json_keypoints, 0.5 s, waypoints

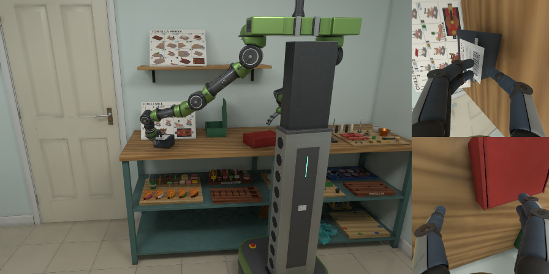R 520 -154 996, -7 37 -93, -14 92 37, 126, tips 0 -73 146, 12 72 147, -12 72 147. L 478 715 965, 75 -36 -55, -50 23 -84, 22, tips 0 20 146, 12 -19 147, -12 -19 147. Base. Camera -1372 763 1542, 94 -19 -30, -20 -98 -1
{"right": {"points": [528.3, -197.6, 1107.4, 529.6, -220.9, 968.9, 509.8, -86.7, 1023.2], "thumb": [0.0, -73.1, 145.9], "index": [11.5, 71.9, 146.8], "middle": [-11.5, 72.5, 146.9]}, "left": {"points": [387.6, 758.2, 1030.7, 467.8, 719.9, 947.4, 488.6, 710.2, 982.3], "thumb": [0.0, 20.0, 145.5], "index": [11.5, -19.1, 146.7], "middle": [-11.5, -18.6, 147.1]}, "base": [0.0, 0.0, 0.000]}

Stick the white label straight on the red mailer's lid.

{"right": {"points": [528.6, -198.1, 1107.1, 529.8, -221.3, 968.6, 510.1, -87.1, 1023.0], "index": [11.5, 71.8, 146.9], "middle": [-11.5, 72.4, 147.0]}, "left": {"points": [401.0, 751.6, 1025.5, 481.7, 713.4, 942.7, 502.3, 703.8, 977.7], "thumb": [0.0, 19.8, 145.6], "index": [11.5, -19.2, 147.2], "middle": [-11.5, -18.5, 147.1]}}
